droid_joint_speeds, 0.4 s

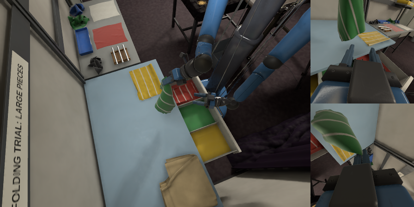R joints -24 25 99 -44 -108 -58, 596 -145 1169, 39 -55 -74, 75 -29 60, 6. L joints -5 -7 76 92 -57 -109, 454 -3 946, 44 -88 -17, -89 -45 0, 48. Torso joints 835. Base. Camera 923 110 1826, -28 -30 -91, -67 74 -4

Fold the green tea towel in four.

[-0.01, 0.01, -0.01, 0.00, 0.00, 0.01, 1.00, 0.00, -0.02, 0.04, -0.06, 0.02, 0.04, 0.49, 0.000, 0.000, 0.000, 0.000]
